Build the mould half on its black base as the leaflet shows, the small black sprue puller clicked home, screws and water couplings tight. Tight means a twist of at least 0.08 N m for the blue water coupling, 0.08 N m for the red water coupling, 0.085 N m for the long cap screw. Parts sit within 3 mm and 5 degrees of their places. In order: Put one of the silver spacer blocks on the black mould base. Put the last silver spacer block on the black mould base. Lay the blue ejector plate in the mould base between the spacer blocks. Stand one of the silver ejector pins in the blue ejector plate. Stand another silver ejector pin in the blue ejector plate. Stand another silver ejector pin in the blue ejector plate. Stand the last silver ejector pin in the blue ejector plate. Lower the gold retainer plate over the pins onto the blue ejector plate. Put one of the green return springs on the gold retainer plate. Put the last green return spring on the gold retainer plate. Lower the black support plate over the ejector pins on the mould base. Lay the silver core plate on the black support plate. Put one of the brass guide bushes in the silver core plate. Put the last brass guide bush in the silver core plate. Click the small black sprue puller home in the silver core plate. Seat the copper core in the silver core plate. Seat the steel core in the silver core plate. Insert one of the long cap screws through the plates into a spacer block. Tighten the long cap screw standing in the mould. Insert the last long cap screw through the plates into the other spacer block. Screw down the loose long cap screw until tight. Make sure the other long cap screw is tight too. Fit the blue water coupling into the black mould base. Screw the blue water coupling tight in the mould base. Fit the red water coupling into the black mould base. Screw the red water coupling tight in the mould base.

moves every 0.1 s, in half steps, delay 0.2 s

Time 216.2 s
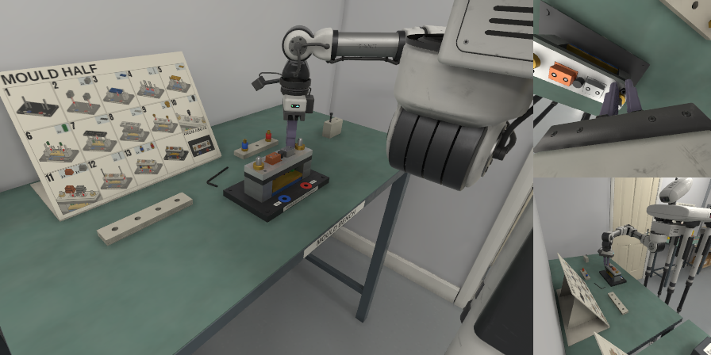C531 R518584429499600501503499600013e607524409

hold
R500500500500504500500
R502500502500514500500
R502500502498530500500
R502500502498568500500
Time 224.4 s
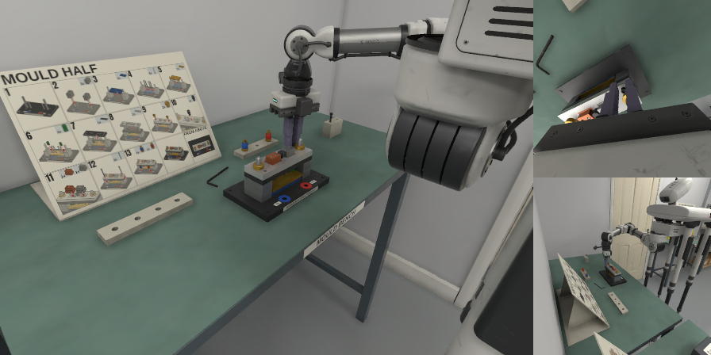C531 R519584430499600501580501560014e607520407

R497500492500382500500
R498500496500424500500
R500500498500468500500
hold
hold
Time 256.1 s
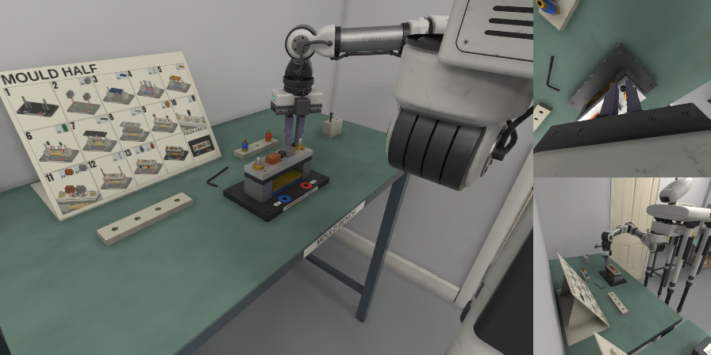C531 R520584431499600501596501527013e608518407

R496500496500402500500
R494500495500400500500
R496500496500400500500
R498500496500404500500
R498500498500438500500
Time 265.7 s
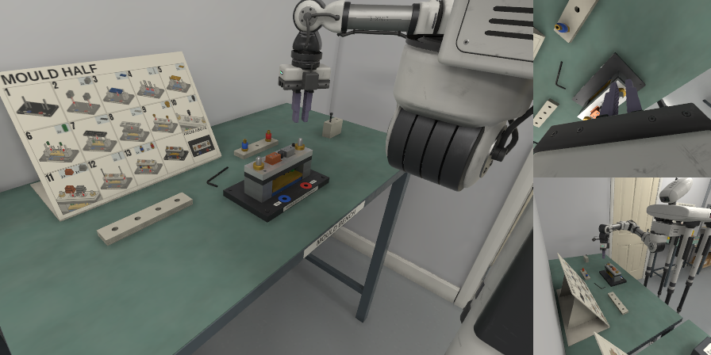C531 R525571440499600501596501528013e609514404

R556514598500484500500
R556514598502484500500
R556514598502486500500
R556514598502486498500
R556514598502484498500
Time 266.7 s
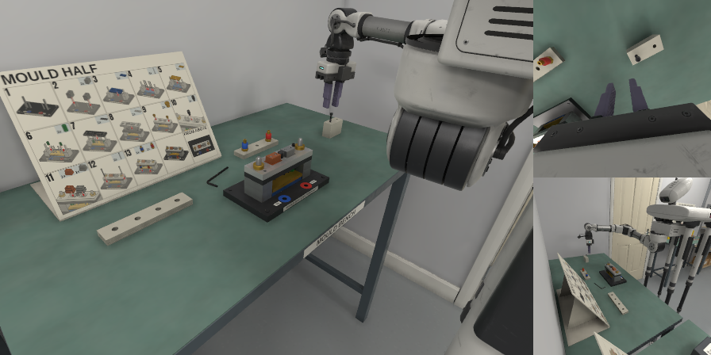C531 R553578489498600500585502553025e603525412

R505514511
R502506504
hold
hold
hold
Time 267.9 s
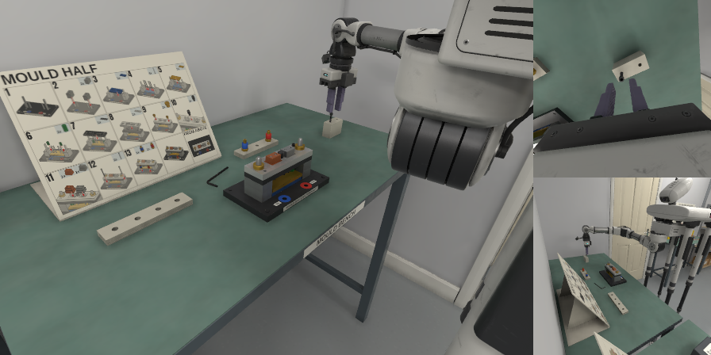C531 R557586496499600501583501556025e599529415

hold
hold
R500500500500500502474
hold
R500500500500500500500
hold
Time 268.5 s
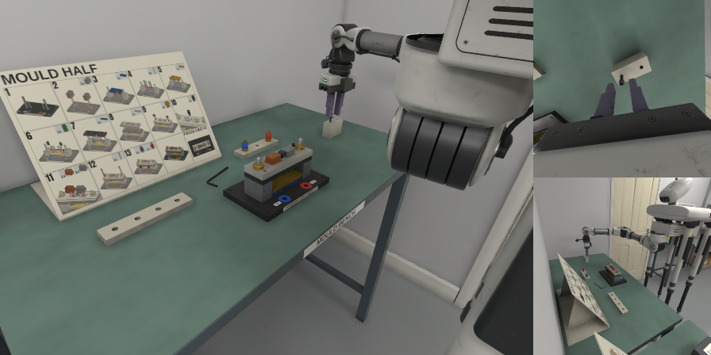C531 R557587496498600501583501556025e600530414

hold
hold
hold
hold
R500478500
R500452500
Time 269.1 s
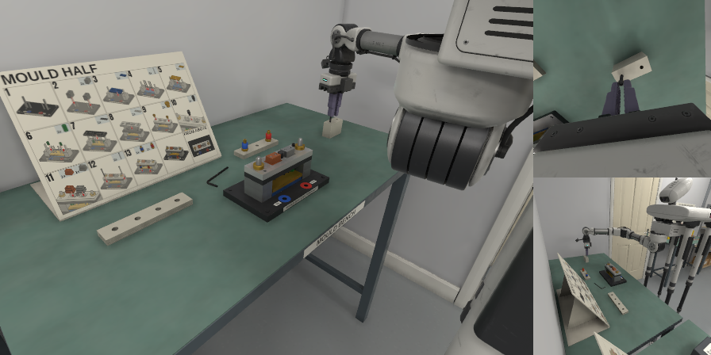C531 R557587496498600501583501556008e599530415

R500422500
R498406498
R493396489
R486398476
R475418451500498500500
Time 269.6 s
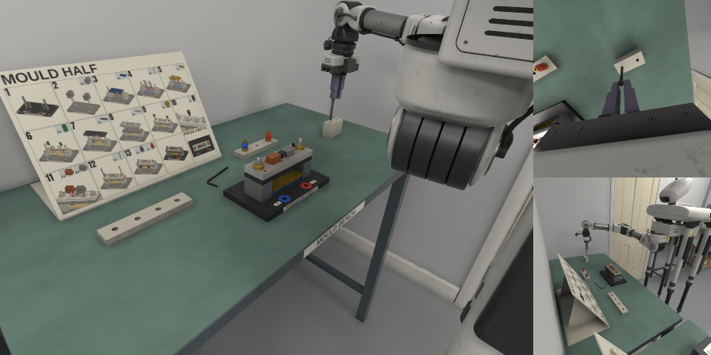C531 R557571495498600501583501556008e598523414

R463446428500494500500e531472473
R455476411498492500500e539486470
R450492404498494500500e537494472
R448502400498494500500
R448504400498494500500
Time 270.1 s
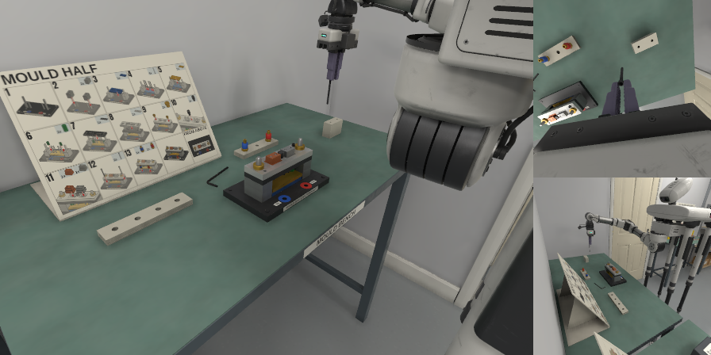C531 R547556477499600501581500559008e605513407

R448502400498494500500
R448504400498494502500
R446504400498492502500
R448504400498494500500
R446502400500494500500
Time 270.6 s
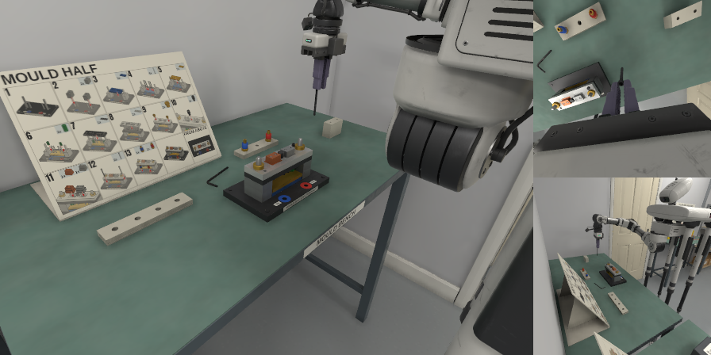C531 R535556454499600501577500563008e610511403

R446502400500494500500
R446502400498494500500
R448504400498494500500
R448504400498494500500
R448504400500492500500
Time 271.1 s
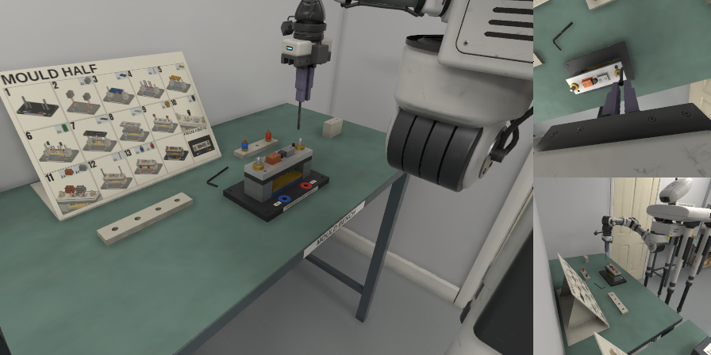C531 R522556428500600501574499567008e609508402

R446502400498492502500e465502529
R448506404498492500500e455518542
R454520417498494500500e454516539
R464534436
R480536462
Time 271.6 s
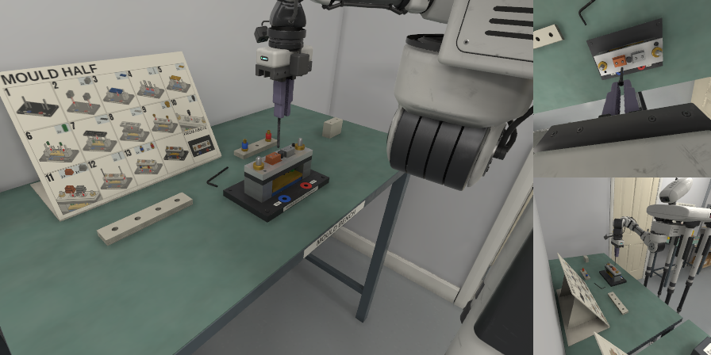C531 R509558403500600501569499572008e601506407

R492530481
R498518496
hold
hold
hold
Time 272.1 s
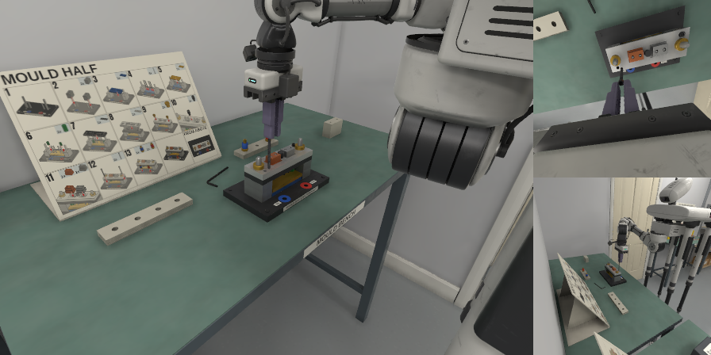C531 R505565396500600501569500573008e595507411

R500500500
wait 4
R492500495500498502500
R487502491500498504500
R489502491
R496502496
R500504500
R500506500
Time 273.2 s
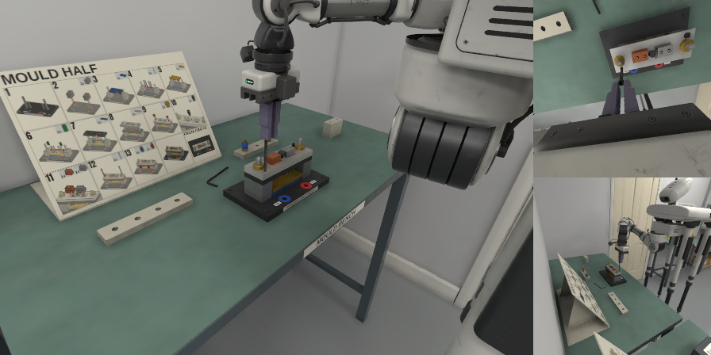C531 R503565395498600500568501573008e593507412

R500508500
R500506500
R500504500
hold
hold
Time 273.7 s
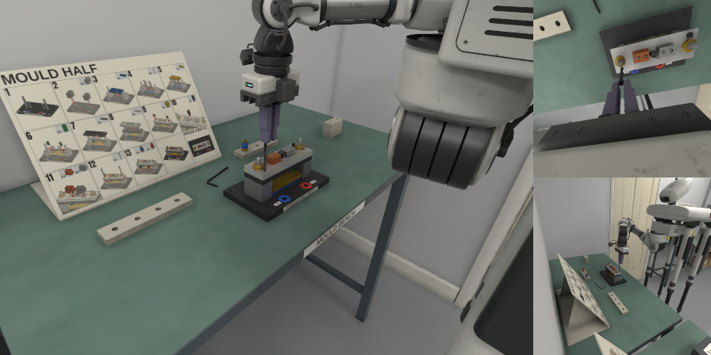C531 R503567395498600500568501573008e594508412

hold
R500510500
R500520500
R500528500
R500530500500498500500
R500530500500490500500
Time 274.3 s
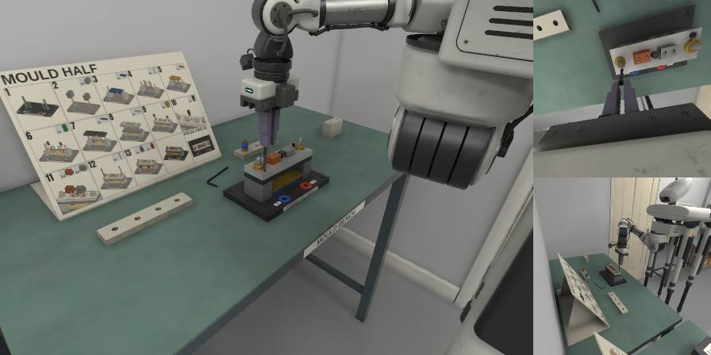C531 R503569395498600500568501573008e593508412

R500526502500478500500
R502526502500470500500
R502526502500466500500
R502526500500464500500
R500524502500464500500
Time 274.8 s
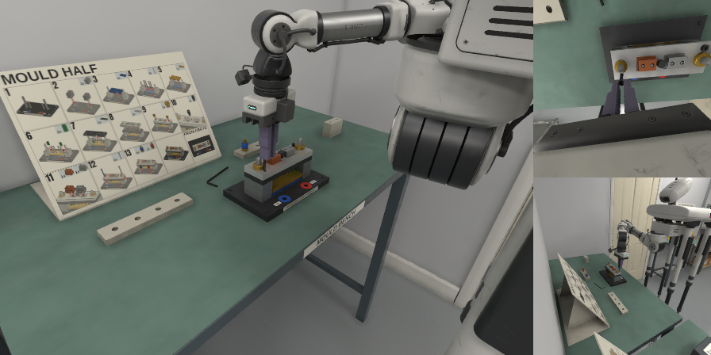C531 R503577395498600500556501583008e593513414

R500522502500470500500
R500520502500476500500
R500516500500486500500
R500512500
R500506500
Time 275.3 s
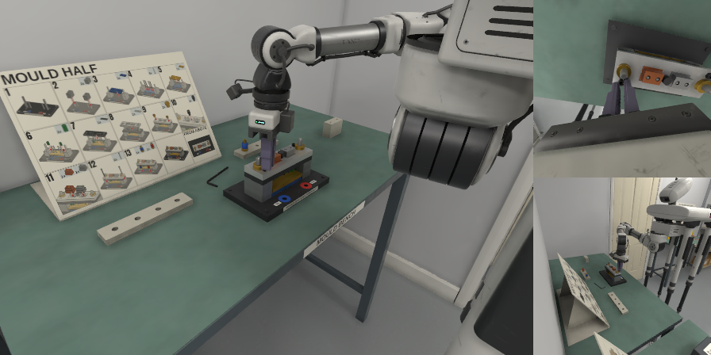C531 R504583396499600500531501595009e593519416

hold
hold
R500504500500512500500
R498504498500528500500
R498504498500554500500
R496504496500574502500
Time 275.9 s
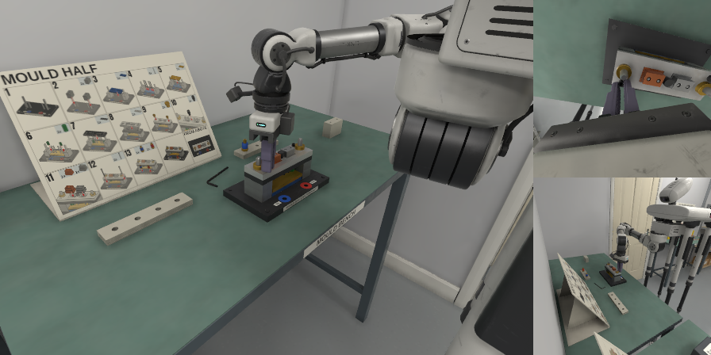C531 R504583396499600500533500594008e593519416

R496504496500586502500e496484496
R496504496500586500500
R496504498498572500500
R496504498498552500500
R498504498500530500500
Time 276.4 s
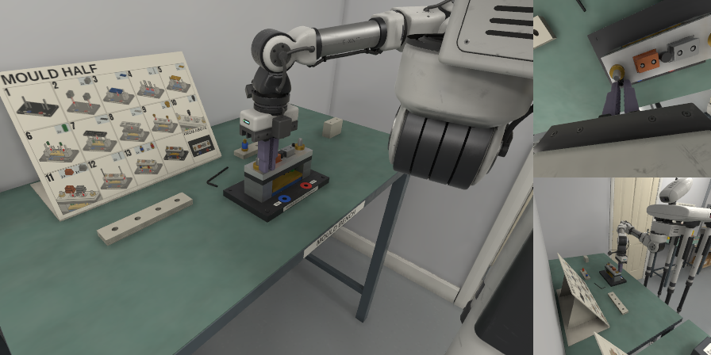C531 R503583395498600501585501553008e592513415

hold
hold
hold
R498504500498500500510
R498504500498500500506
hold
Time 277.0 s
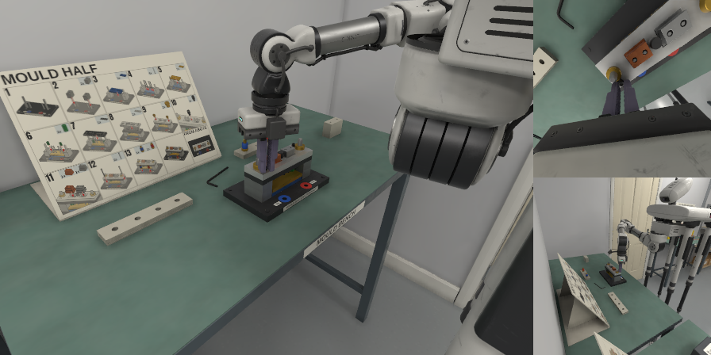C531 R503583395498600501593501537008e591512415

hold
R500500500
hold
hold
hold
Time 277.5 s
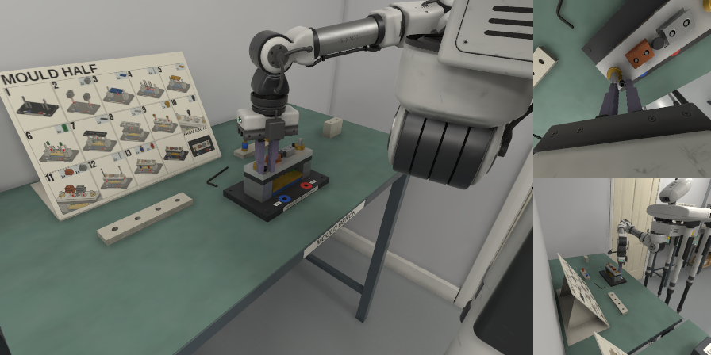C531 R502584395498600500593502537014e591512415

hold
R504502498502460500500
R508504499502420500500
R508502501500400500500
R506500505500398500500
R503500506500398500500
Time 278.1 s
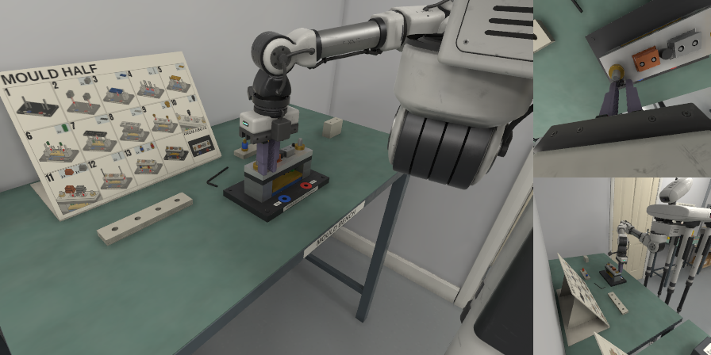C531 R504584395498600501568501573014e593516415

R503502506500406500500
R502502504500430500500
R500500504502458500500
R500500502502482500500
R500500500500494500500
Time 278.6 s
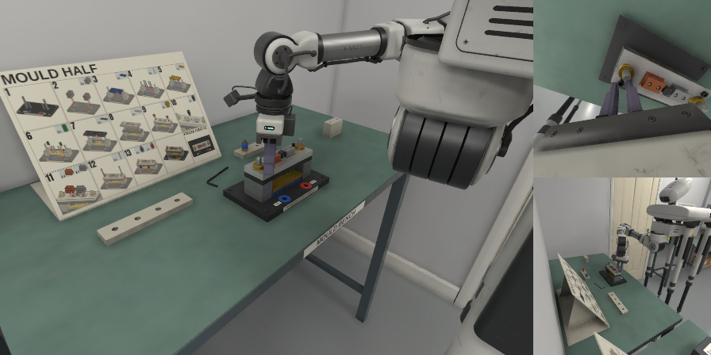C531 R504584396498600500505500600014e594521416

hold
hold
R500500500500502500486
R500500500500504500500
R500500498500514500500
R498502498500530500500e494500501
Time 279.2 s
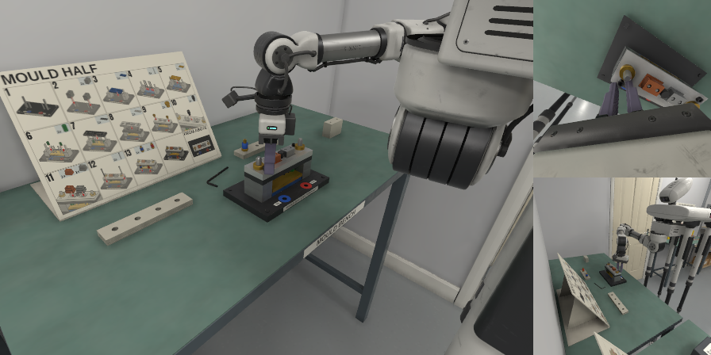C531 R504584396498600500503500600014e594521416

R499502494500568500500
R497502492500602500500
R495502491498622500500
R493502493498624500500
R490502495498626500500
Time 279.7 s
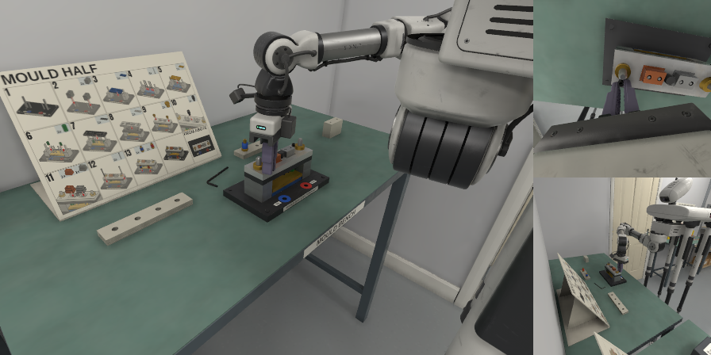C531 R504584395498600501546500589008e593518416

R490502495500618500500
R494502497500576500500
R496502498500530500500
hold
hold
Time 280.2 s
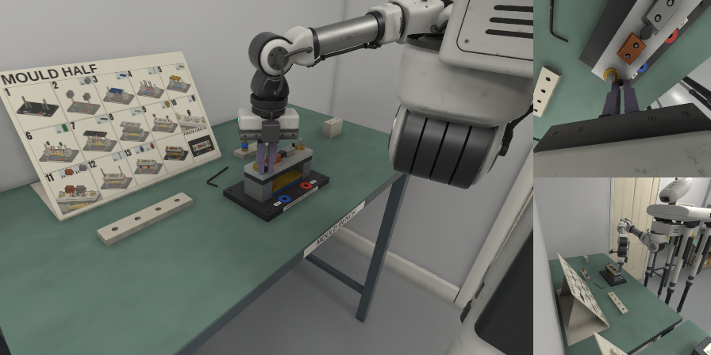C531 R502584394499600501600501509008e590509414

R498500500498500500510
R500500500498498500506
R500500500500486502500
R502500500500466502500e508516501
R504498500500430500500
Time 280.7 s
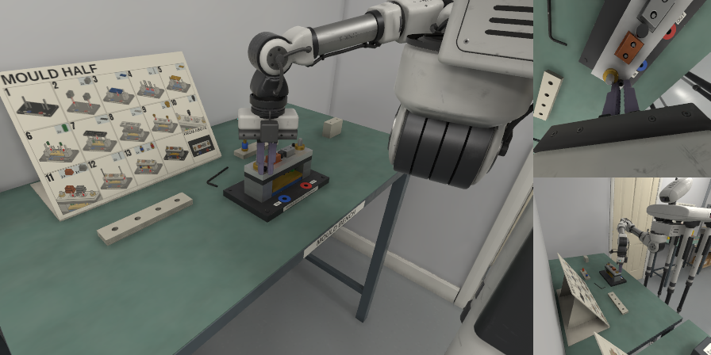C531 R502584394499600501599501511008e590509414

R506500503500396500500
R508500505500378500500
R507500507500374500500e511546507
R505500509500374500500
R503500508500382500500
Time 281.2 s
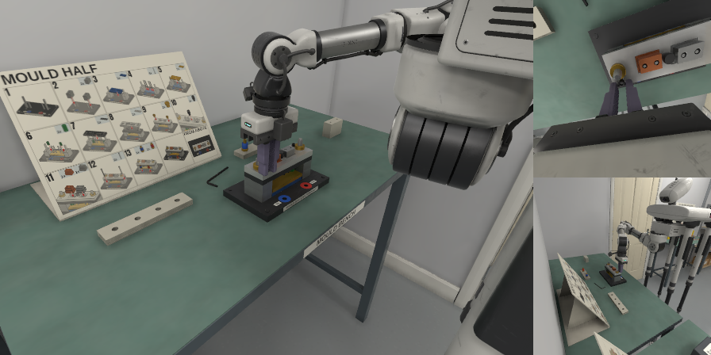C531 R504584395498600500565501576014e592515415

R501500506502424500500
R500500502502470500500
hold
hold
R500500500498500500486
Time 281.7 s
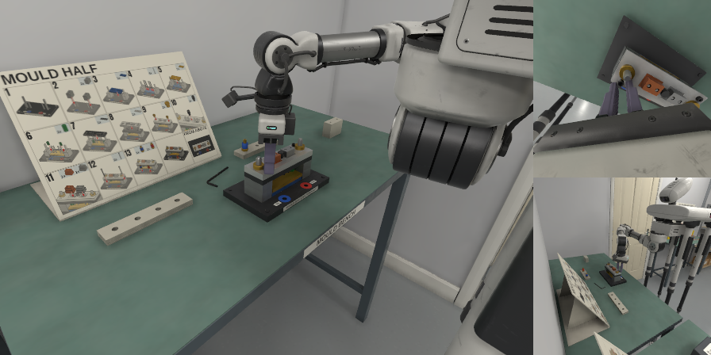C531 R504584396498600501503500600014e594522416

R500500500498502500500
R500502500500514500500
R500502498500532500500
R499502494500568500500
R497502492500602500500
R495502491500620500500
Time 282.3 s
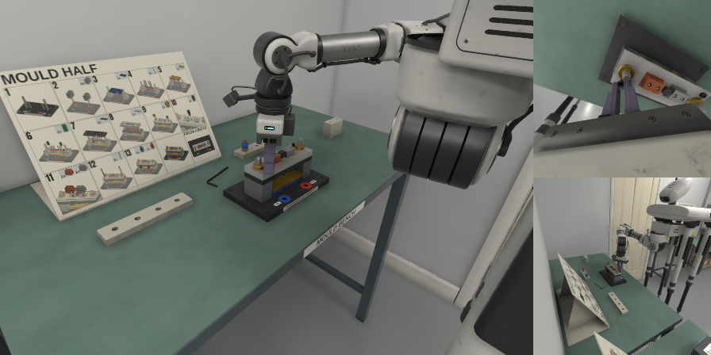C531 R504585396498600500513500599009e594521416

R493502493500624500500
R492502495498626500500
R492500495498618500500e486468495
R494500497500576500500e490484499
R496500498500532500500
